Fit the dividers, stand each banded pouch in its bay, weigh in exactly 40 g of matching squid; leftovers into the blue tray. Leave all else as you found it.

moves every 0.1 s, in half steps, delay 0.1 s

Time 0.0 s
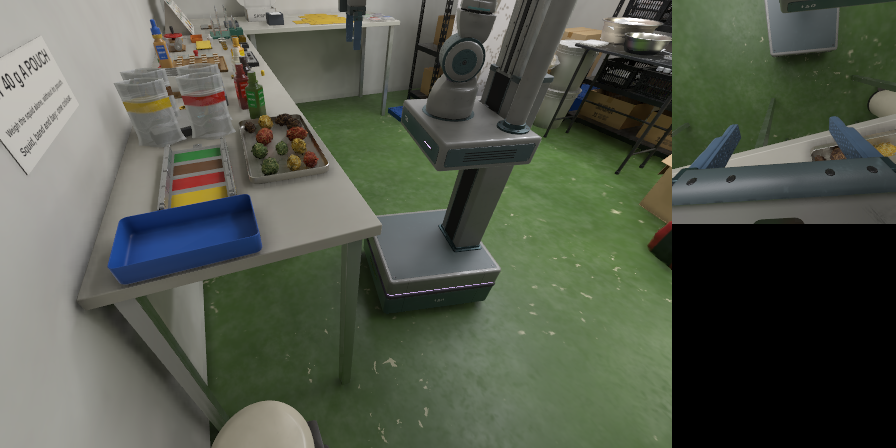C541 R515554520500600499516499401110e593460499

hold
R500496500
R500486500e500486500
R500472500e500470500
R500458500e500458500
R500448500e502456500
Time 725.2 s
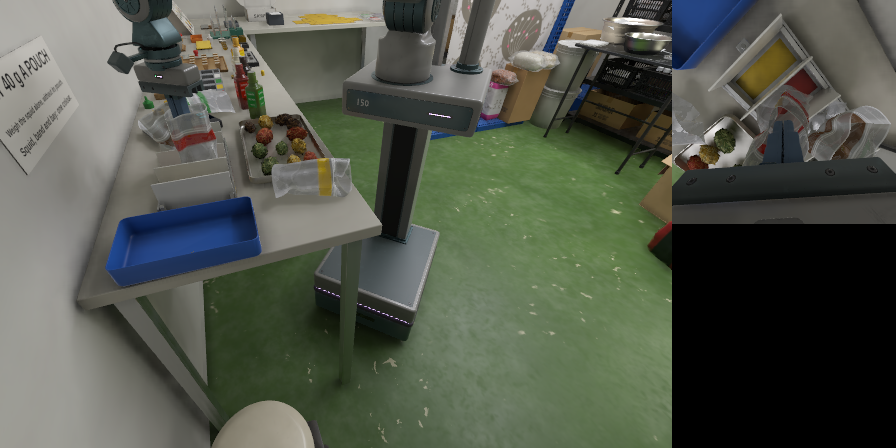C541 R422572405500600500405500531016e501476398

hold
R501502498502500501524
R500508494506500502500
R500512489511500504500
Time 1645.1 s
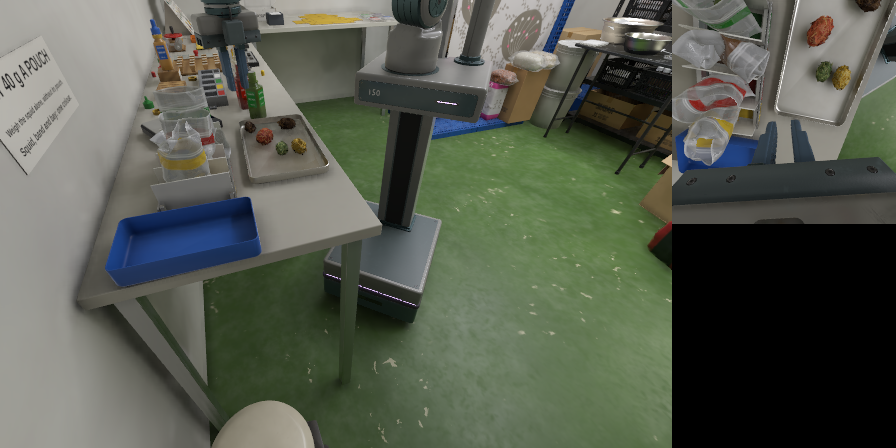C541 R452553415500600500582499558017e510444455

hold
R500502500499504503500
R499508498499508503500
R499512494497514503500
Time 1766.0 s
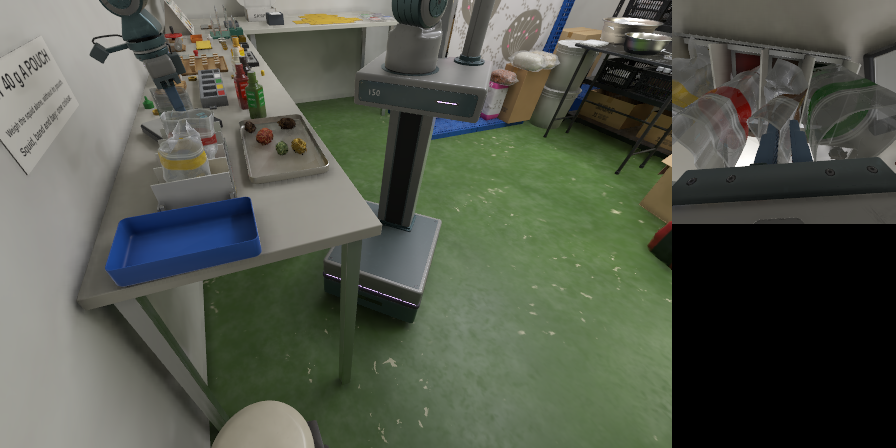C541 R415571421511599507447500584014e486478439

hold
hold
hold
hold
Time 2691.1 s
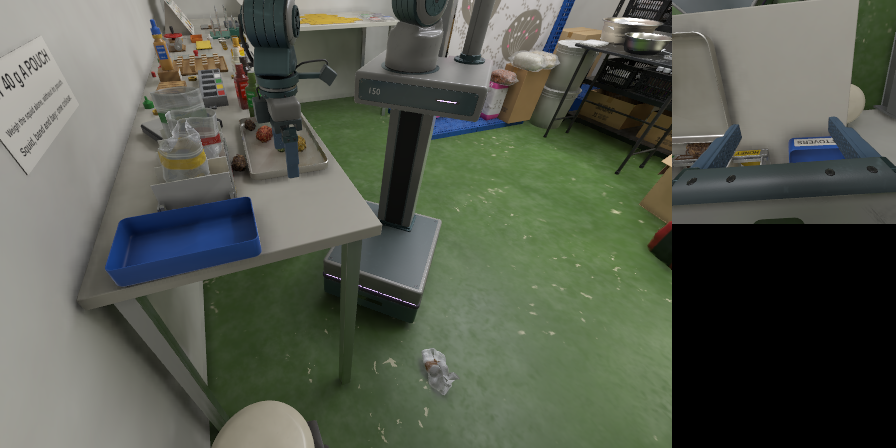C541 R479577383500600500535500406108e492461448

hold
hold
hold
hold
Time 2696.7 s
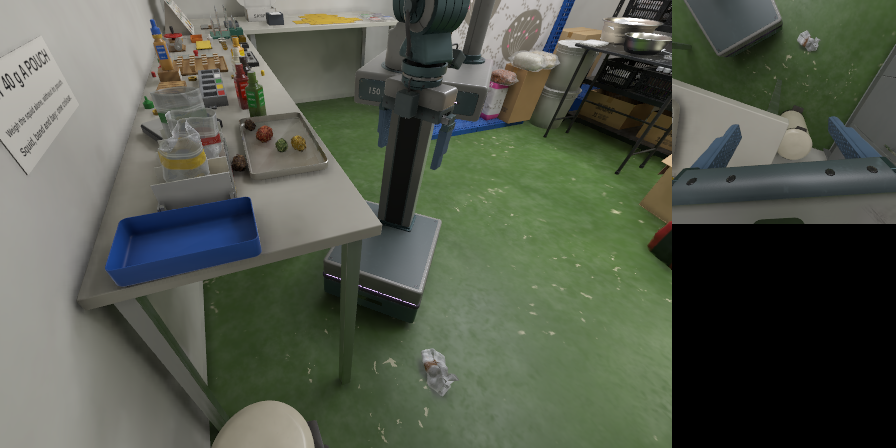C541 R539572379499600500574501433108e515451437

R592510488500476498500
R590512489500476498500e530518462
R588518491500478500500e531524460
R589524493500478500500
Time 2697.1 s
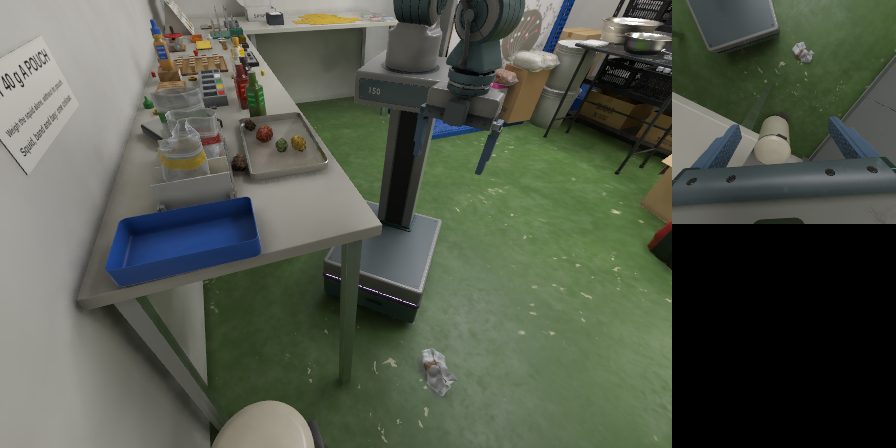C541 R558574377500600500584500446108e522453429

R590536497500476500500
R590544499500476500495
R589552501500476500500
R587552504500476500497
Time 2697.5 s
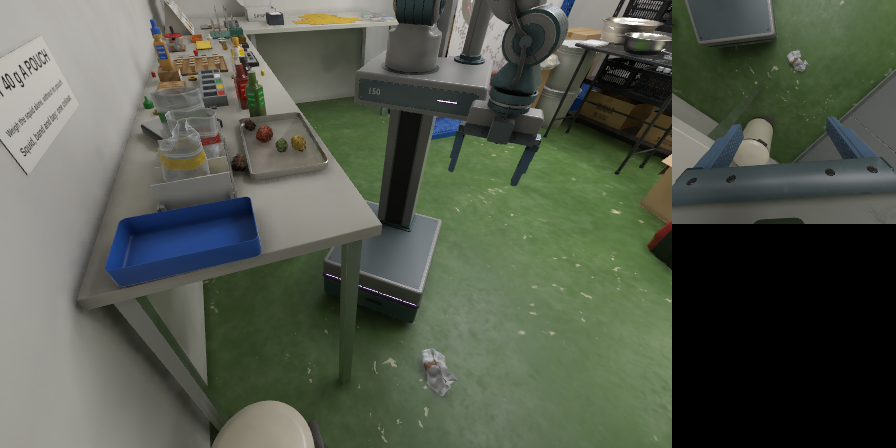C541 R576582376499600500592501461103e531459420

R581550505500478500500e549542455
R575546504500480500500
R564540503500482498500
R556532501500484498500
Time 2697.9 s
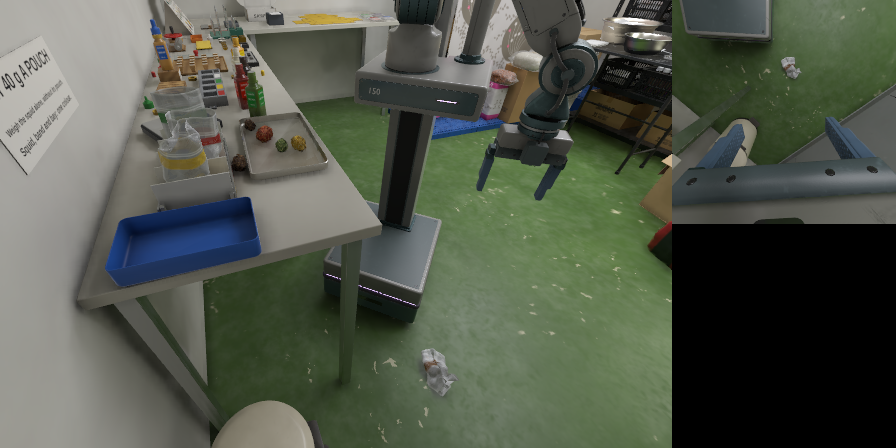C541 R592592377499600500597501476100e542467410

R544524502500488500500
R531518501500492500500
R517510502
hold
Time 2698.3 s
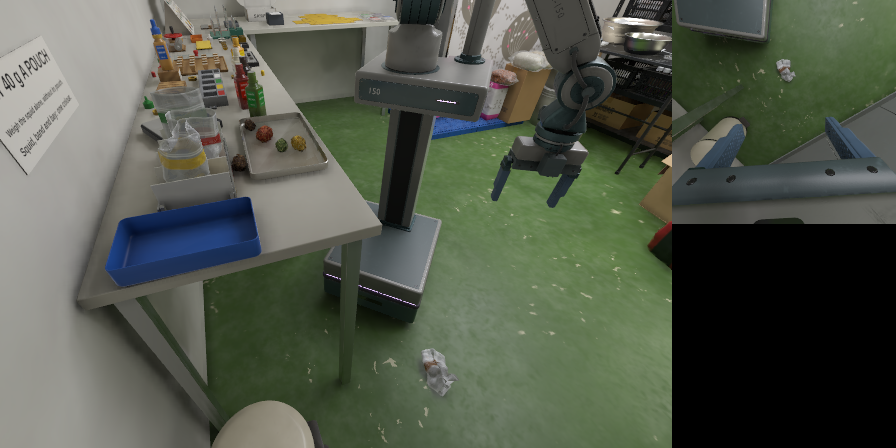C541 R600597377500600501599500483100e549473406

hold
hold
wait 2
R500500500e511494503
Re535480510
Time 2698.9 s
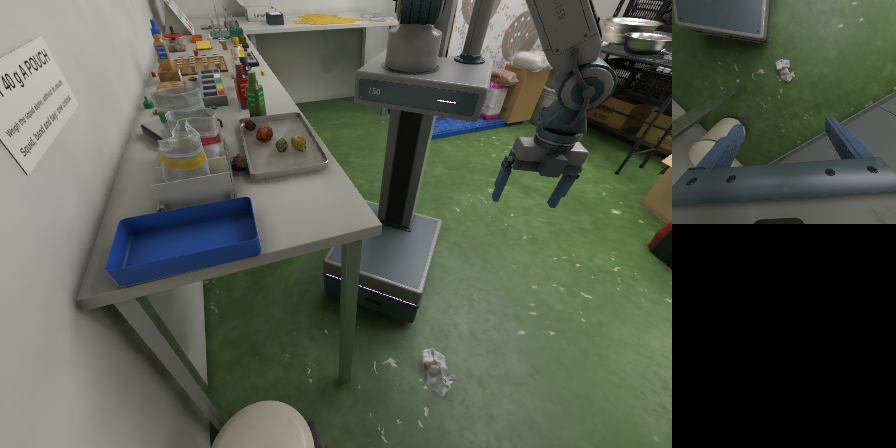C541 R601597377500600500599500483100e550473406

R502500501500498500500e556470517
Re562470520
Re560474520
Re556478519
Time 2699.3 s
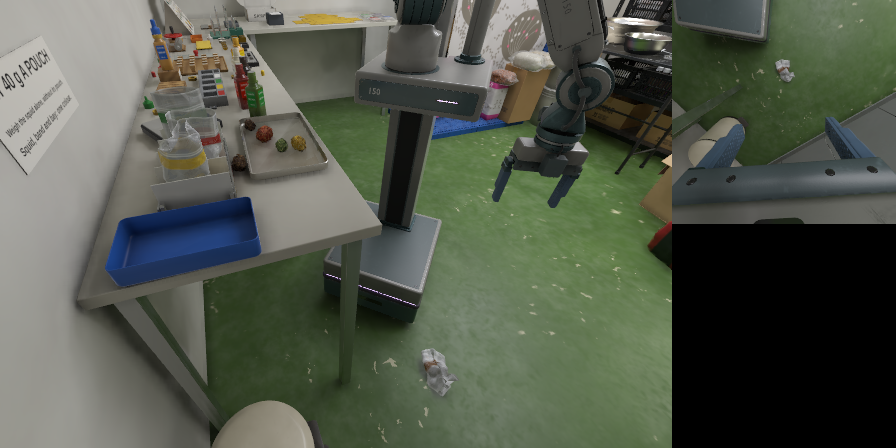C541 R601597378500600500599500484100e559468409

Re554482518
Re547486517
hold
hold
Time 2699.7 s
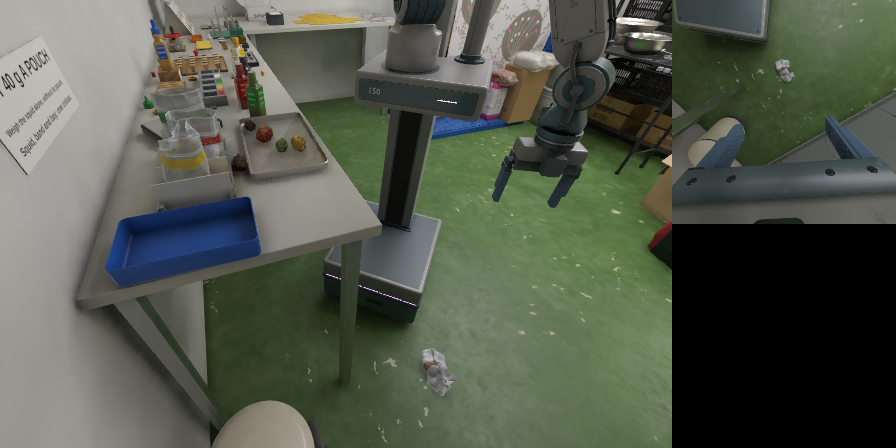C541 R601597377500600500599500483100e569464413

hold
hold
R500502500
R500508500e502508501
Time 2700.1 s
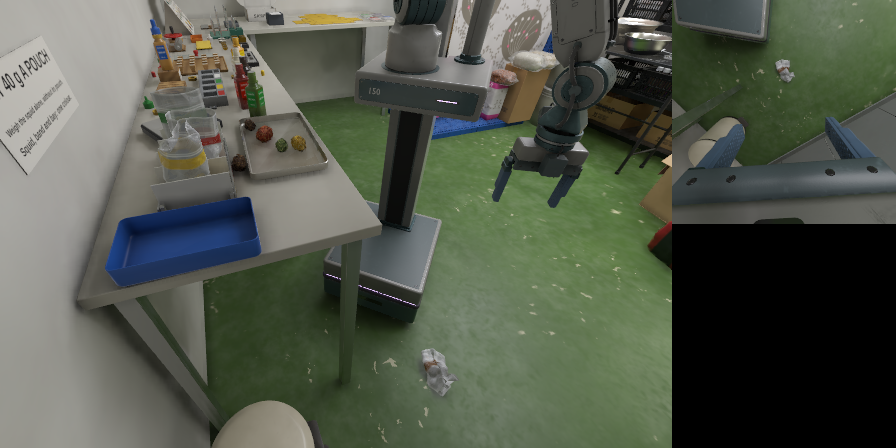C541 R601597377500600500599500483100e570464413

R500516500e502516501
R500522502e500524502
R500528500e500528500
R498536500e500536500
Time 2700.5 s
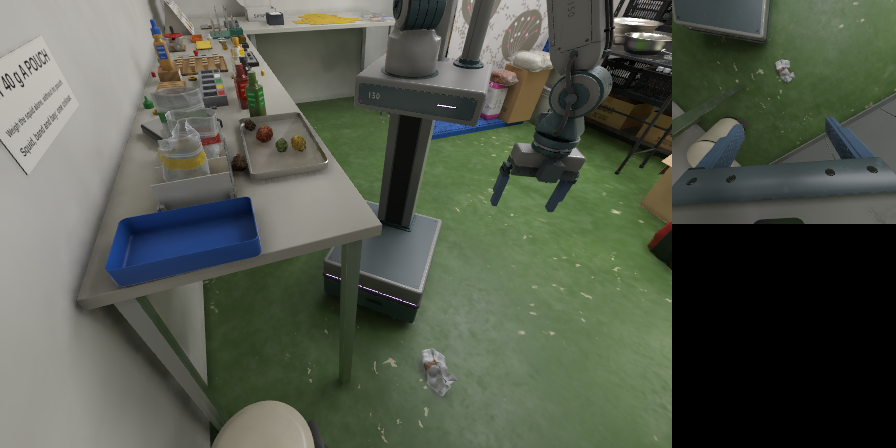C541 R601601377500600500599500483100e571467413

R500542500e500542500
R500548500e500548500
R500552500e501550498
R500554500e503550497
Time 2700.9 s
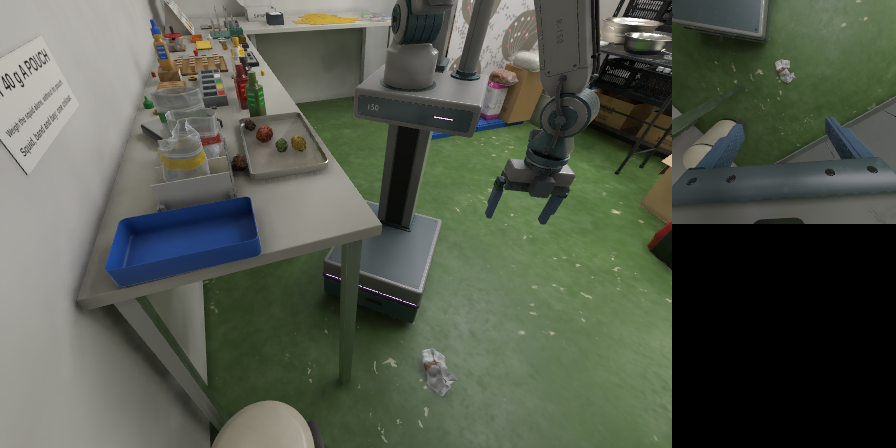C541 R601610377500600500599500483100e571475413

R500550500e501548498
R500548500e501546498
R500542500e500542500
R500542500e500542500
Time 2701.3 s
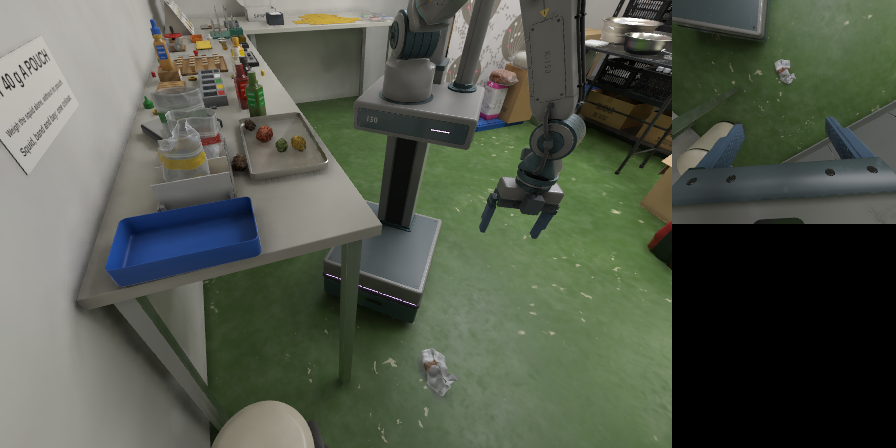C541 R601620377500600500599500483100e571486412

R500540500e499540502
R499542502e498542500
R500540500e499540502
R500544500e500544500
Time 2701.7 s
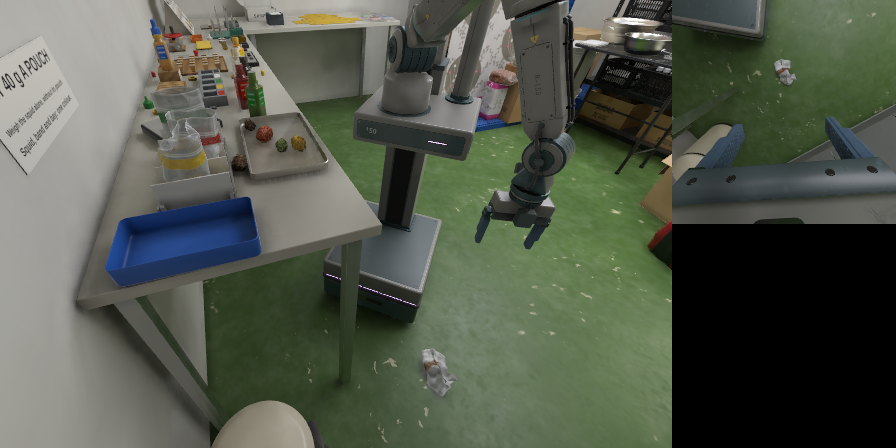C541 R601629377500600500599500483100e571494412

R500544500e500544500
R500546500e500544500
R500542500e500544500
R500542500e500542500
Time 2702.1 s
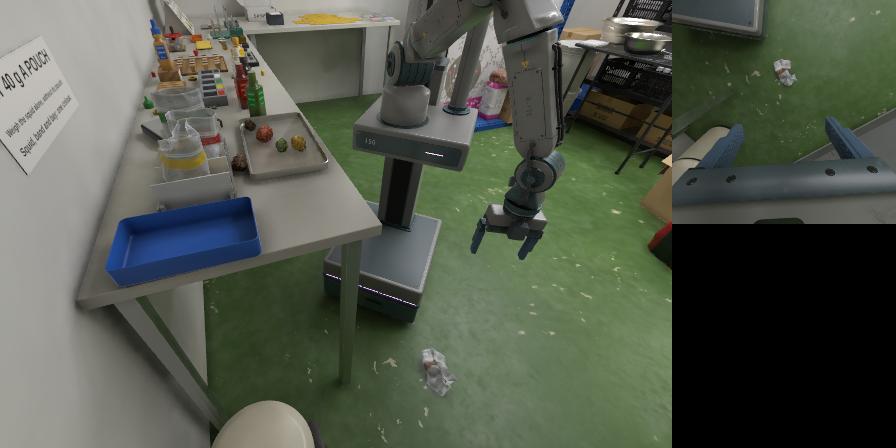C541 R601638377500600500599500483100e571503412

R500542500e500540500
R498542500e500542500
R500542500e500542502
R500542500e499542502
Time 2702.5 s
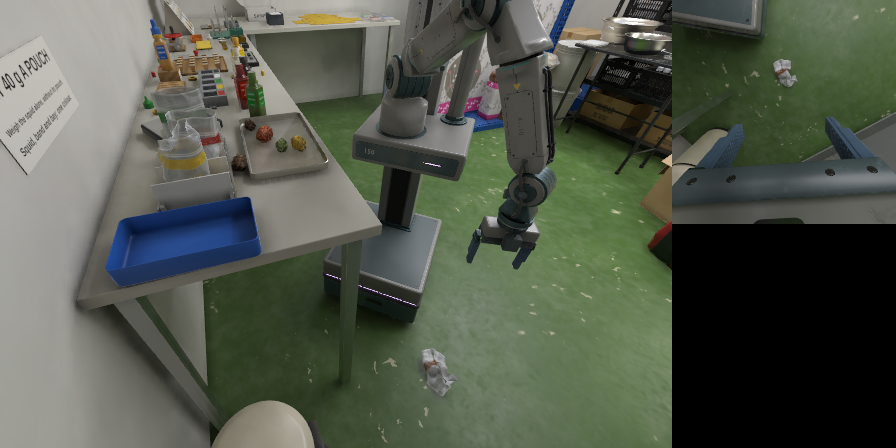C541 R601647377500600500599500483100e571512412

R500544500e500544500
R500544500e500544500
R500544500e500544500
R500546500e500544500
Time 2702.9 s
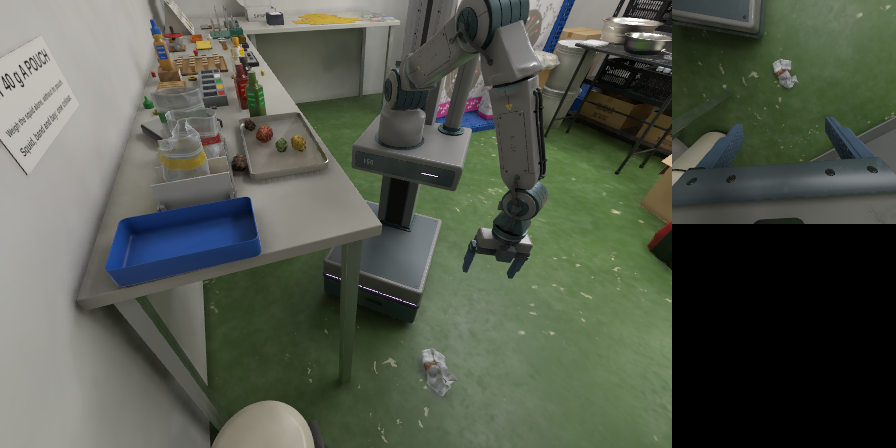C541 R601656377500600500599500483100e571521412

R500544500e500544500
R500544500e500544500
R500542500e499542502
R498544500e499544502
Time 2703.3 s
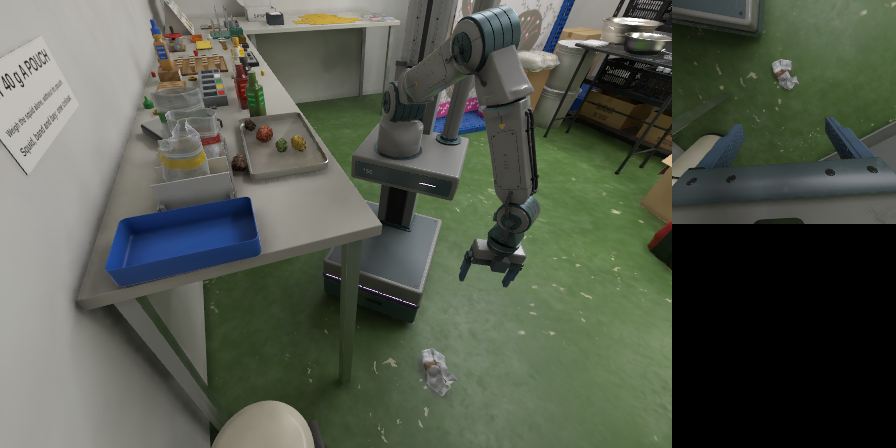C541 R601665377500600500599500483100e571530412

R499546502e500546500
R500546502e500546498
R500544500e500544500
R500544500e500546500
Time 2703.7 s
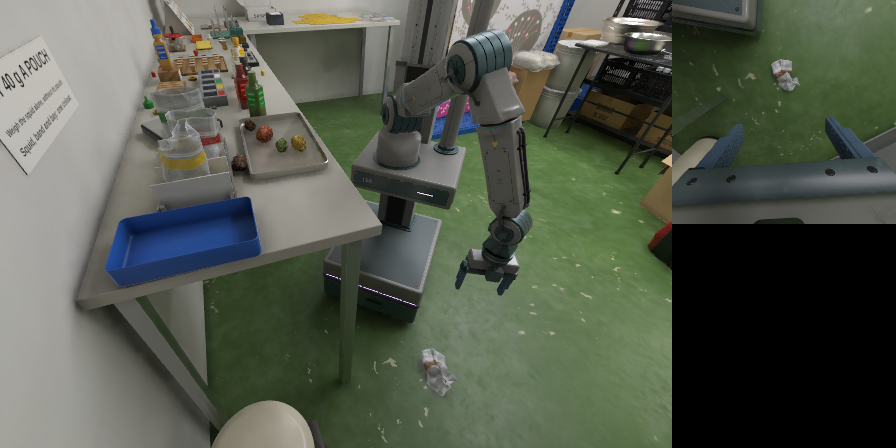C541 R601674377500600500599500483100e571539412

R500546500e500546500
R500544500e500544500
R500542500e500542500
R500540500e500540500
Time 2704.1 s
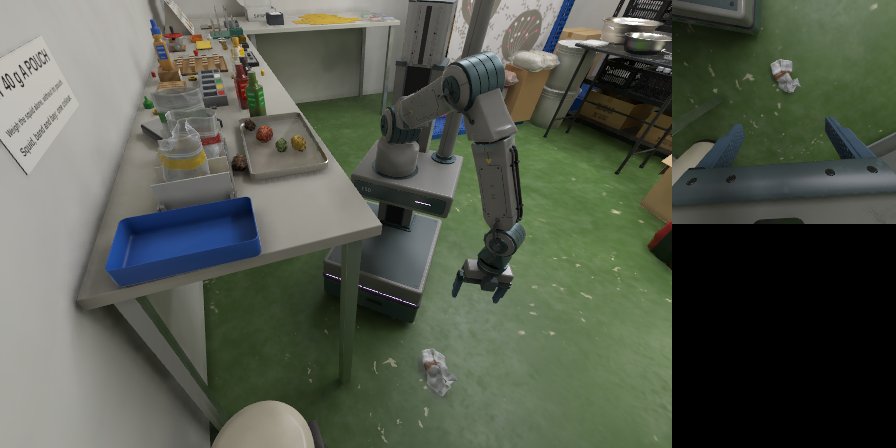C541 R601682377500600500599500483100e571548412

R500540500e500540500
R500542500e500542500
R500540500e499540502
R500534500e497538505
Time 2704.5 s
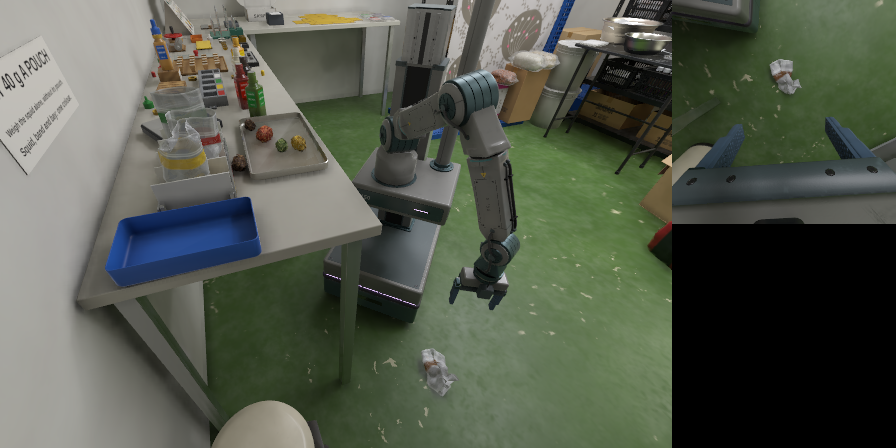C541 R601692377500600500599500483100e571557412

R500526500e495530505
R500520500e497522503
R498512500e500514500
R498506500
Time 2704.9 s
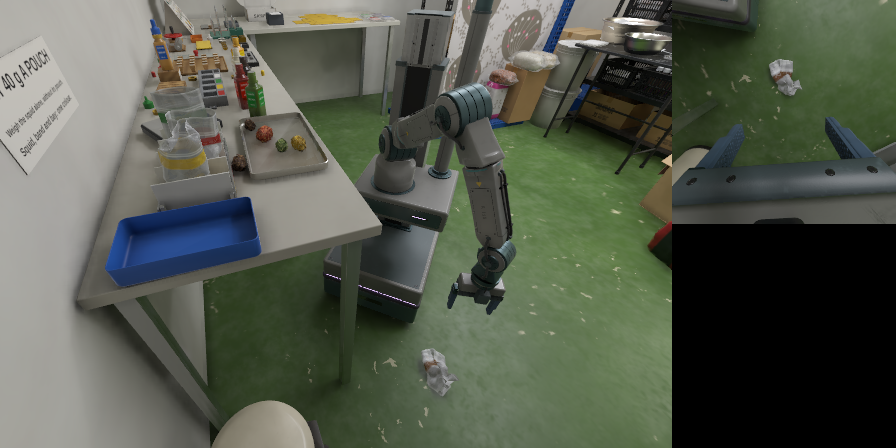C541 R601697377500600500599500483100e571563413

R500502500
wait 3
R500504500
R500514500e500514500
R500528500e500528500
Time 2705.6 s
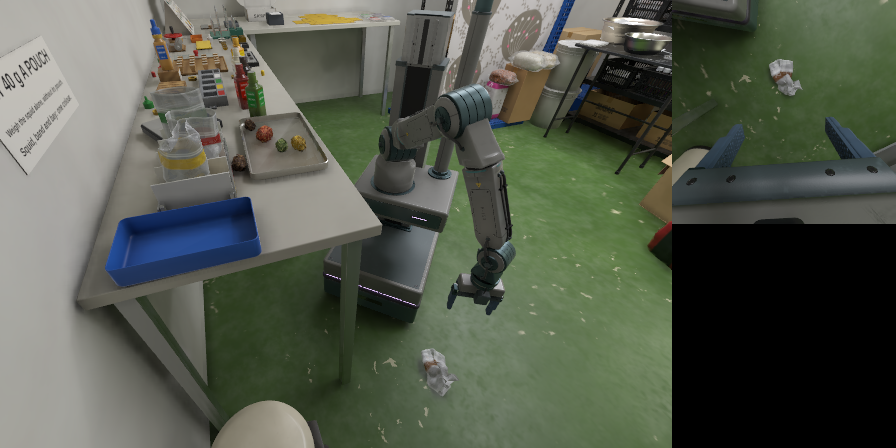C541 R601697377500600500599500483100e571564413

R500542500e500542500
R500552500e501550498
R500556500e503554497
R500552500e501550498
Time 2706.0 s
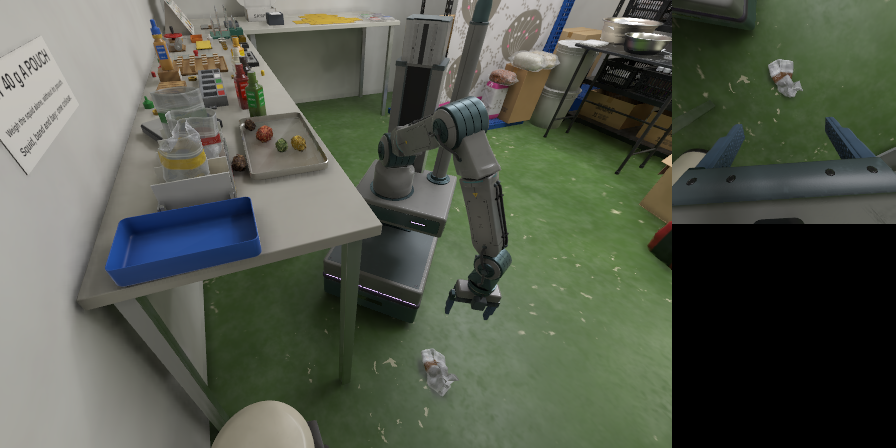C541 R601704377500600500599500483100e571572413

R500546500e500546500
R500546500e500546500
R500546500e500546500
R500544500e500544500
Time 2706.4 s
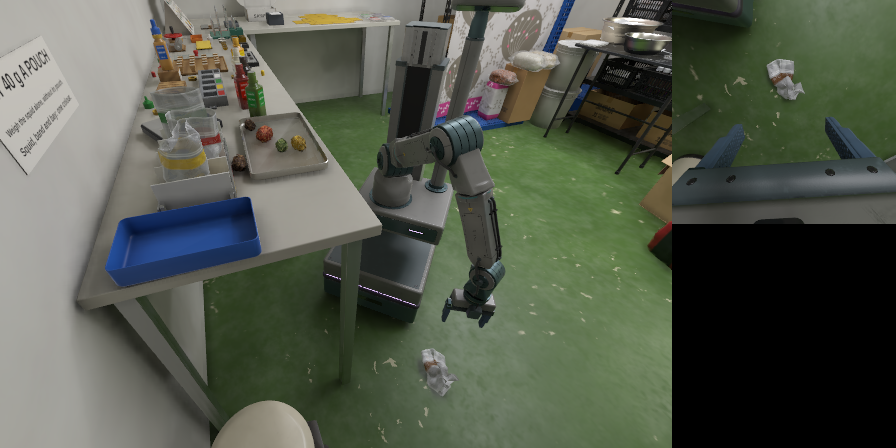C541 R601715377500600500599500483100e571582412

R500542500e500542500
R498542500e500542500
R500536500e497538503
R500522500e495526505
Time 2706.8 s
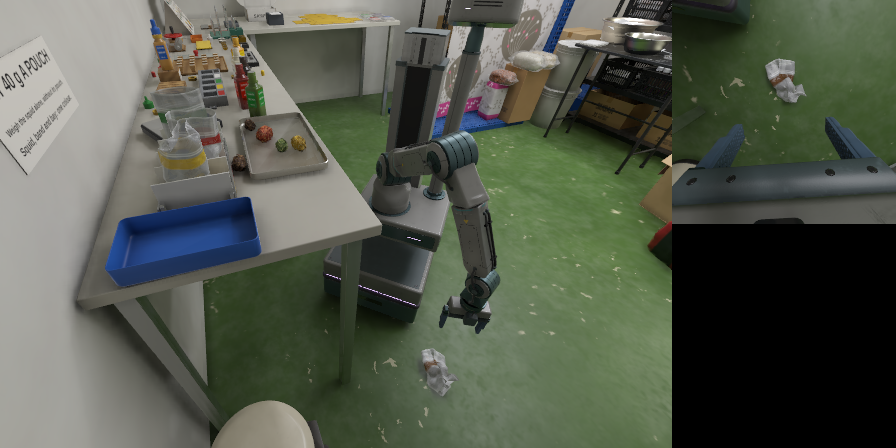C541 R601724377500600500599500483100e571591412

hold
hold
hold
hold
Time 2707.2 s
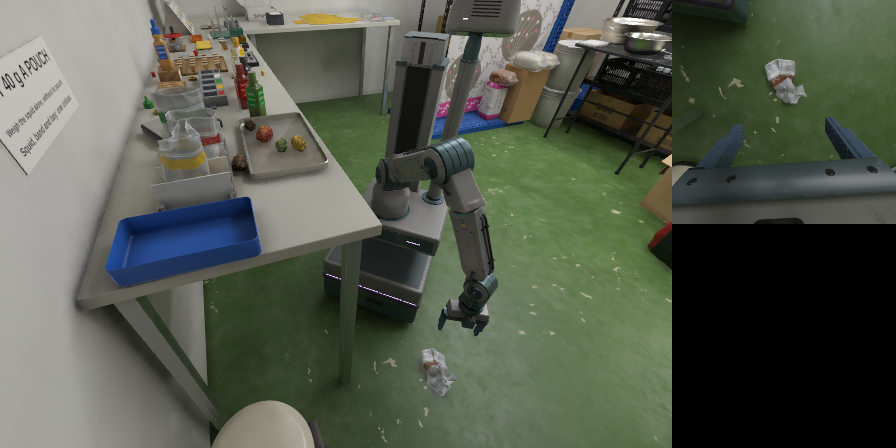C541 R601727377500600500599500483100e571594413

hold
R500516502
R501534506499500502500
R504552509499500504500
R507564511497500505500
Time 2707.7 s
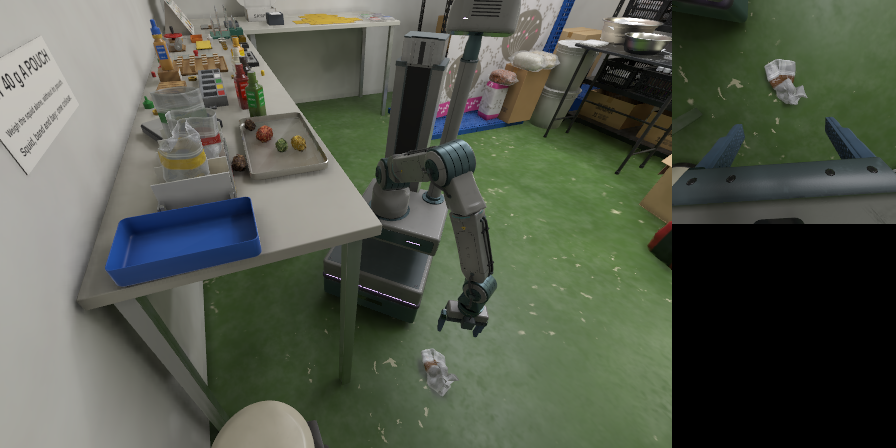C541 R601730378499600500599501483100e572596412

R505578511497500505500
R508590515498500507500
R508600517498500507500
R508606517496500507500
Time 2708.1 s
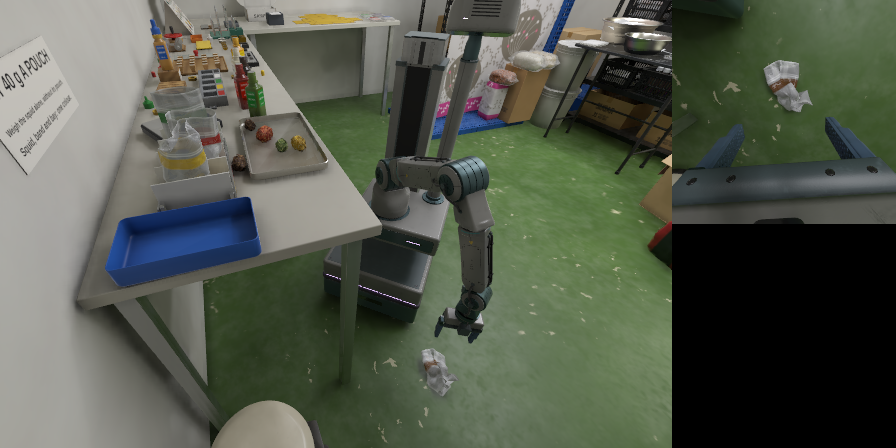C541 R602745380495600498598504483100e583606409

R506602515496500507500
R508592515498500507500
R507576513498500507500
R505564511497500505500
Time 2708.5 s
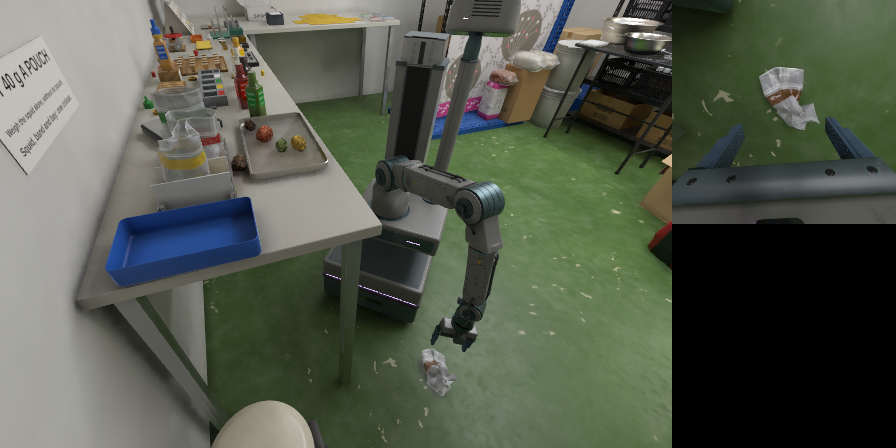C541 R603766383490599497598509483100e597623407

R504550507
R501536506499500502500
R503520503
hold
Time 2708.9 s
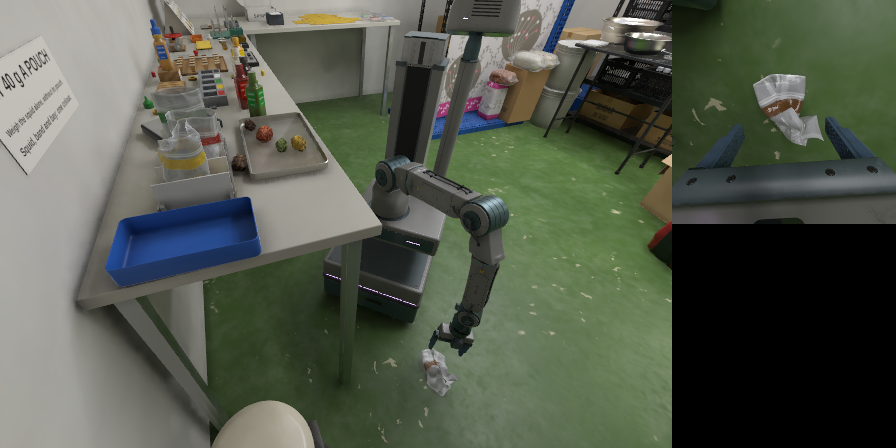C541 R604777385487599495598512483100e603633408

R500500500
hold
hold
hold
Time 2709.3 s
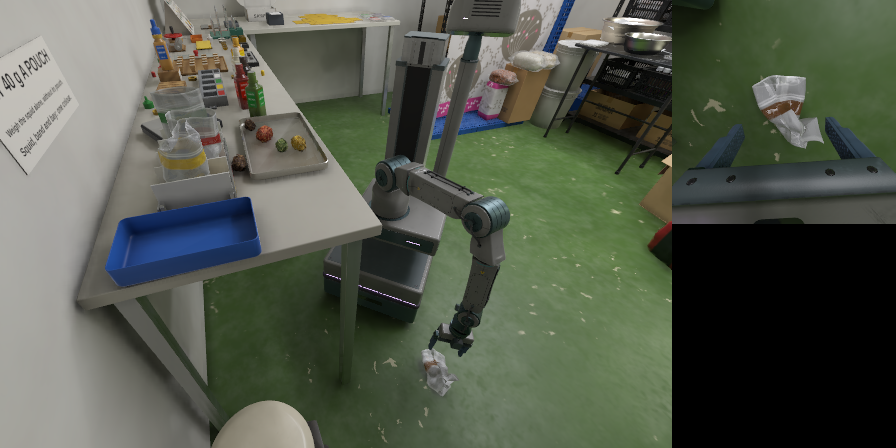C541 R604777385487599495598512483100e604634408

hold
Re510502506
Re517502510
R500500502e522504513
Re519504512
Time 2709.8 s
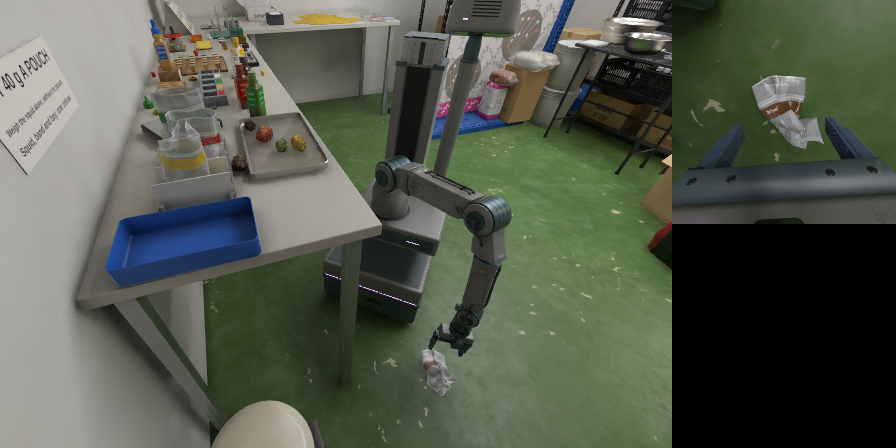C541 R604777385487599495598512483100e606634409

Re519504512
R502500500e519506512
Re517502512
Re517504512
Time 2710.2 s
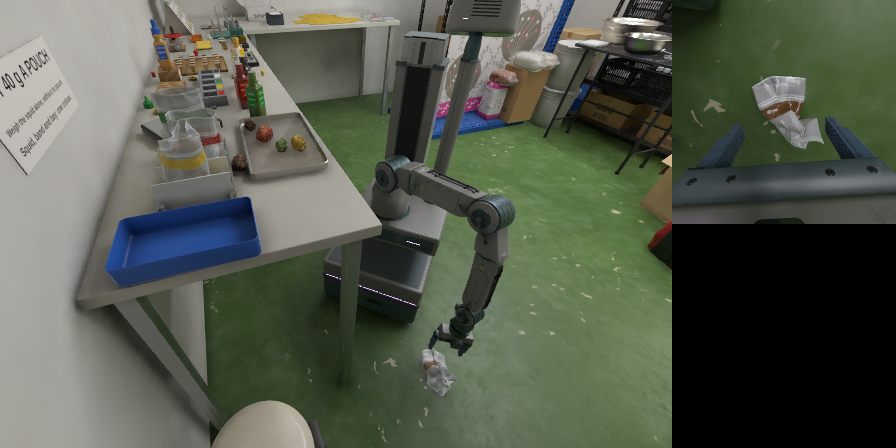C541 R604777385487599495598512483100e610635412

R500498502501500498500e520504514
R500500502e520506514
Re520508514
Re523508517
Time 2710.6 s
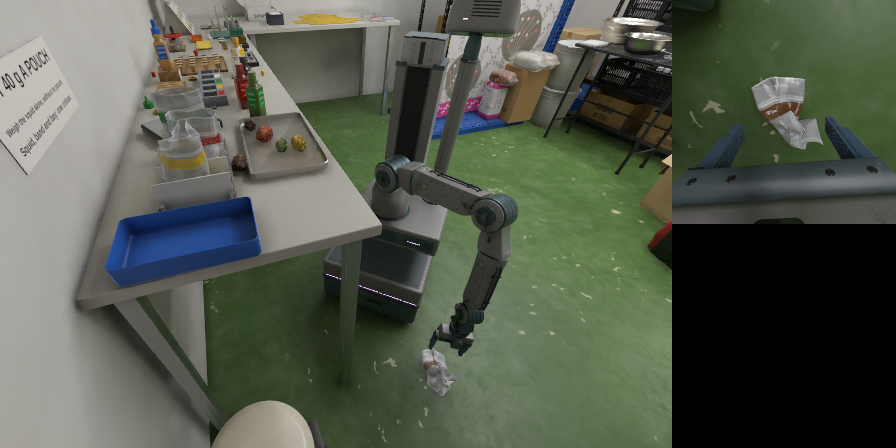C541 R604777385487599495598512483100e614636415

R502500500500500500495e526506521
R502504508490504502500e528504524
R501510520477512506495
R499512531466516506500
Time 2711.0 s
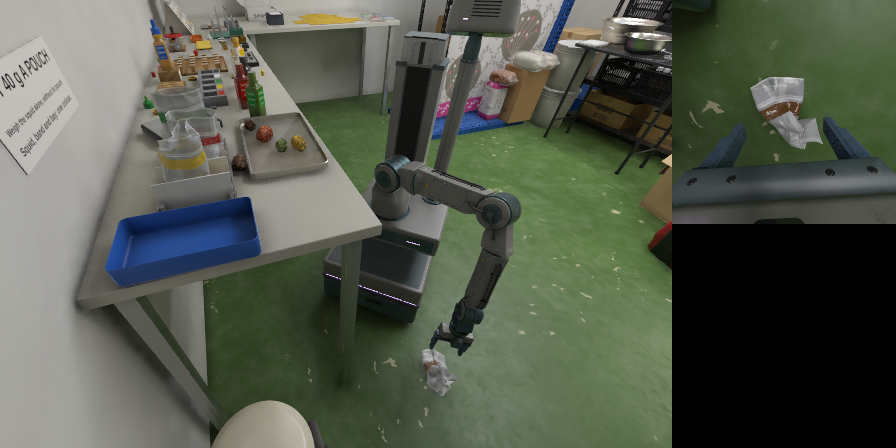C541 R604778386486599491597512480090e618637418

R499512531463516507495
R499510529461518507500
R500512533461518507495
R498512533463518507500
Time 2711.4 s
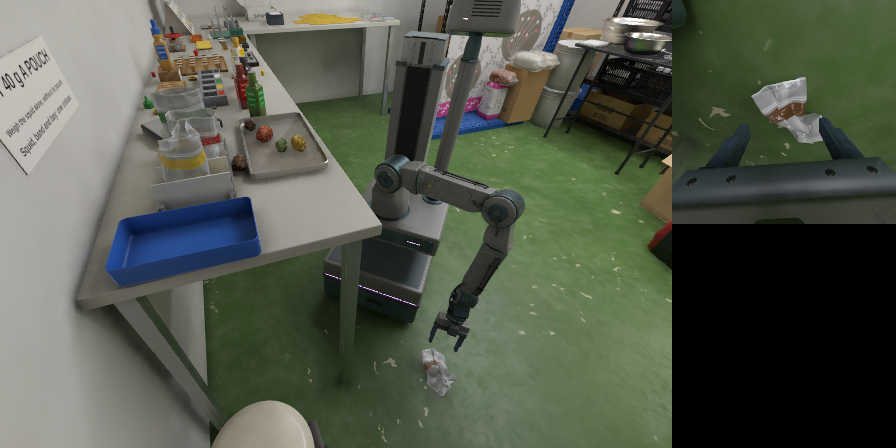C541 R604780392479592468593510466080e625639424

R498512533463516509495
R497510532463516509500
R499510531463516507495
R500526525461514509500
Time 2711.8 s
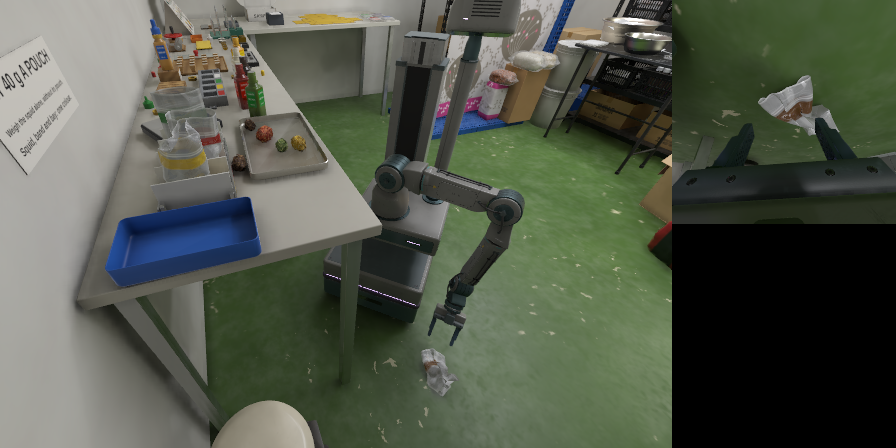C541 R603782399469580448588504453070e635648437

R499548521462510513495
R499564513467506516500
R499566506471502515495
R499550502480500511500
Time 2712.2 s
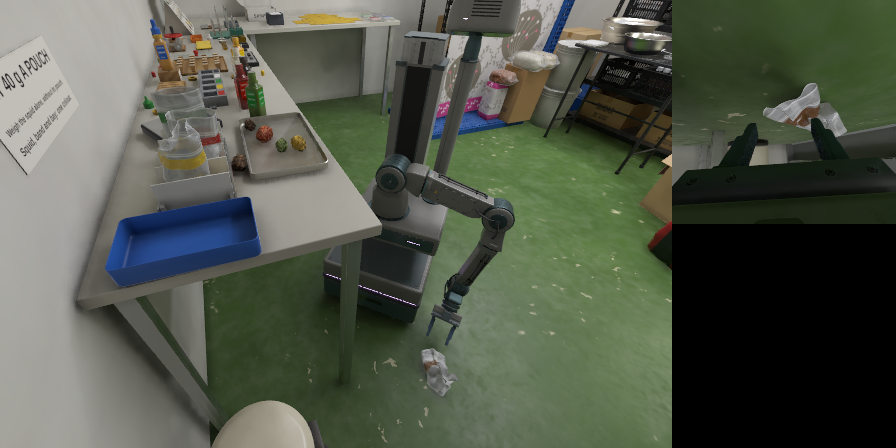C541 R603792402458561432585500447060e641667450

R499526502491500506495
hold
R502500500500500500495
hold
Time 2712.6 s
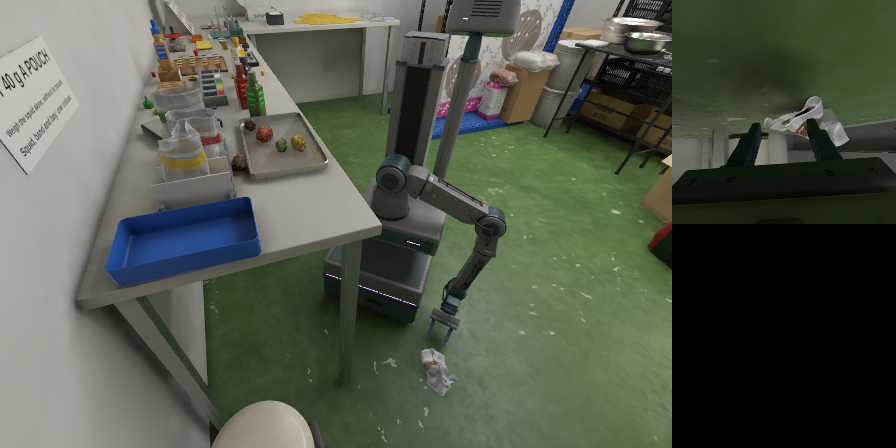C541 R603797402456554429585500447050e639678453

R500500500500500500495
hold
R500500500500500500495
hold
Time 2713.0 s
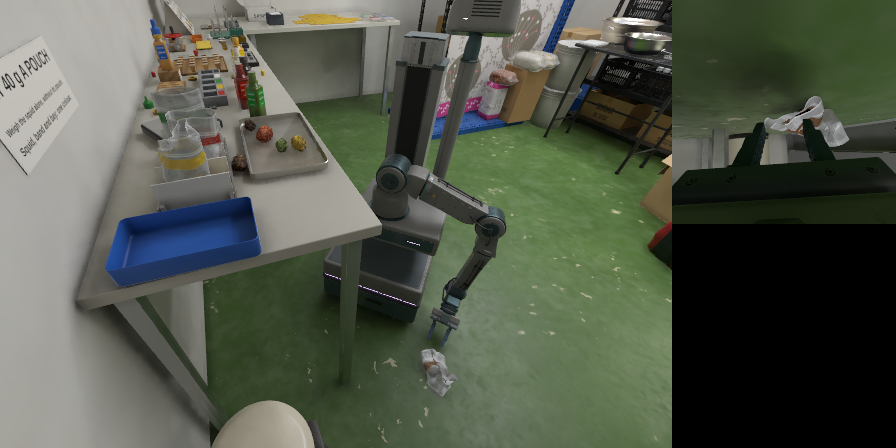C541 R603797402456554429585500447040e639678453

R500498500500500500495
hold
R500500500500500500495
hold
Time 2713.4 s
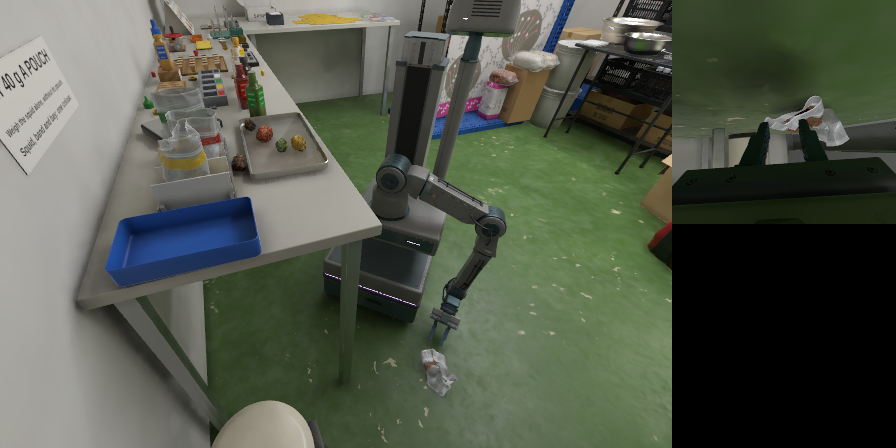C541 R603796402456554429585500447030e639678453

R500500500500500500495
hold
R500500500500500500495
hold
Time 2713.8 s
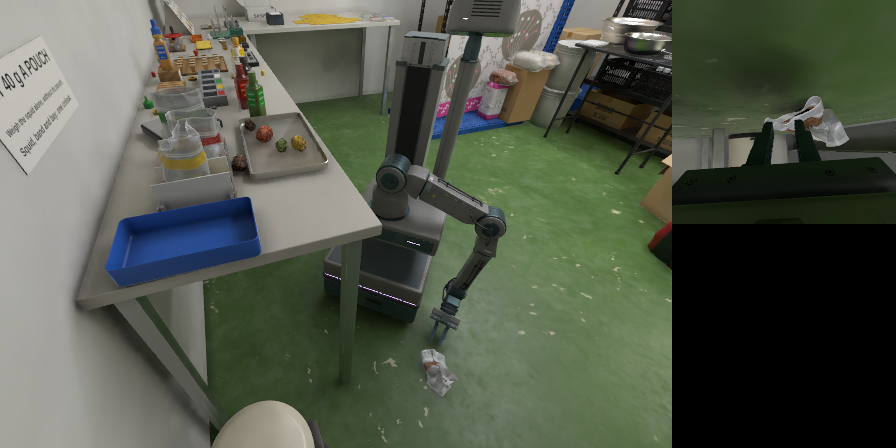C541 R603797402456554429585500447020e639678453

R500500500500500500495
hold
hold
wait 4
R498486490504486501540
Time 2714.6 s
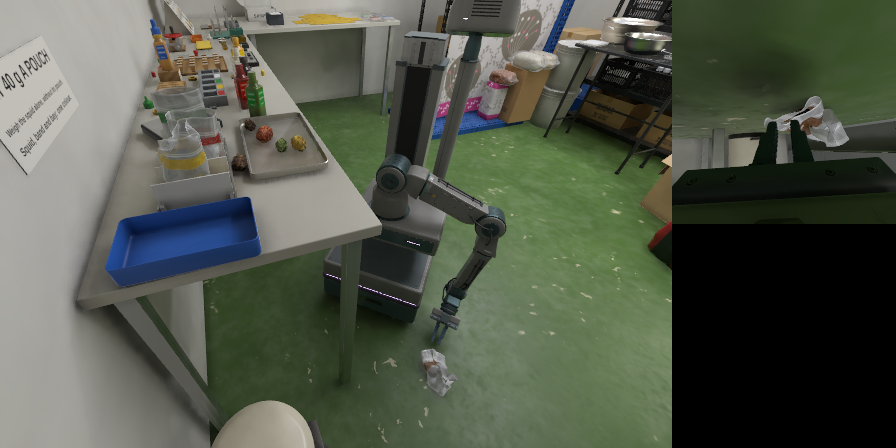C541 R603797402456554429585500447015e639678453

R498472482509472502540
R497464478511466503540
R496468476512466505540
R494484468510466508540e507492511
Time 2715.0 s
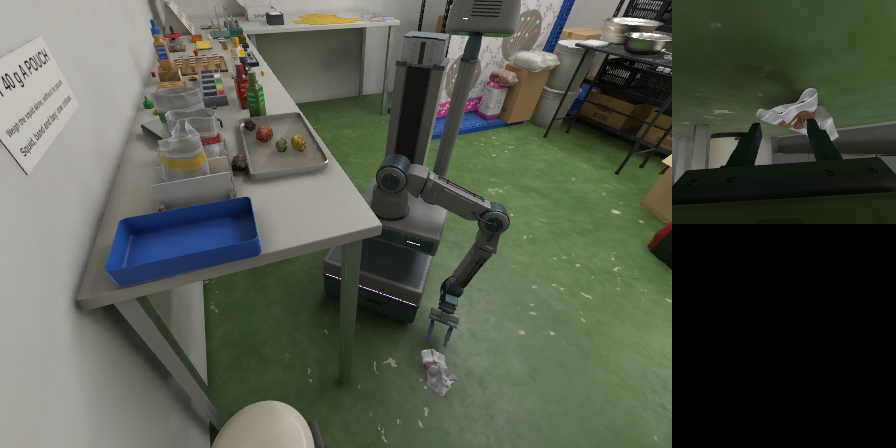C541 R603792399466557425592504461055e641674455

R491502461507466511525
R489524455505470511500
R491538455502474508500
R494552466501484504500
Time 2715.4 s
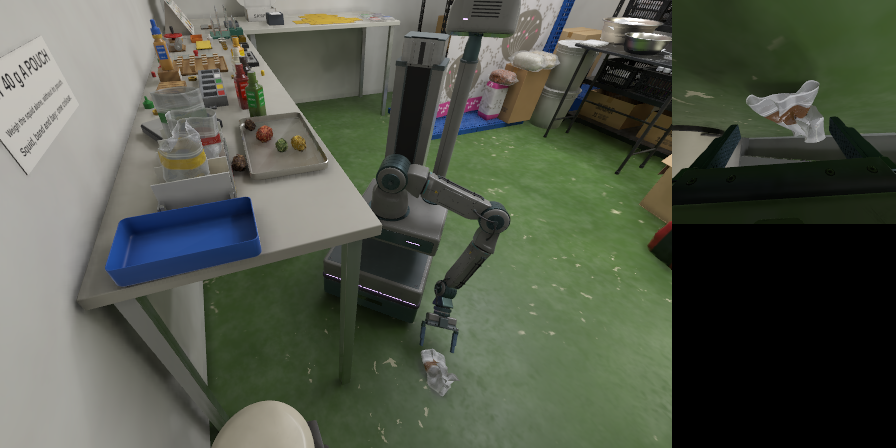C541 R601792392480560423598512484110e641675455

R497552480
R500534492
hold
R500502500
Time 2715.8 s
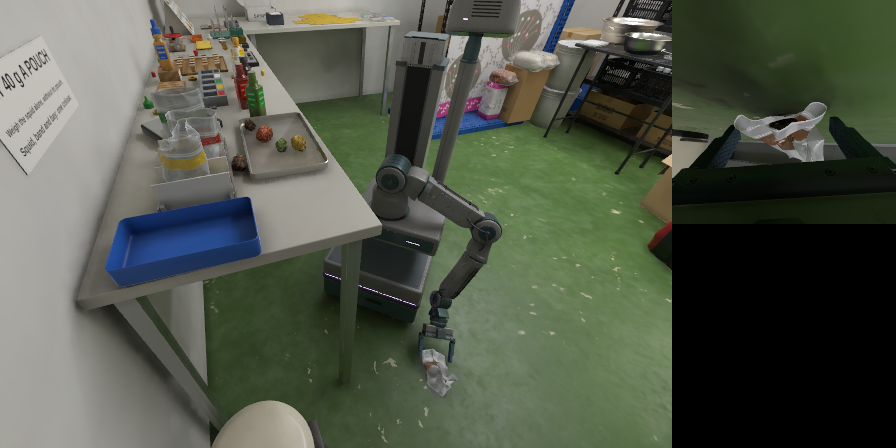C541 R600801387484560422599514490110e637685453

hold
R500500500
hold
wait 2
R500500500500500500464
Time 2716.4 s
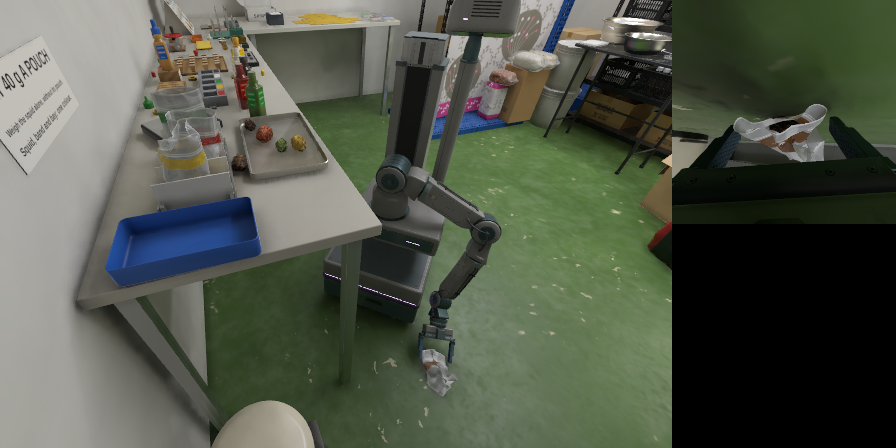C541 R600801387484560422599513490110e637685453

hold
hold
hold
hold
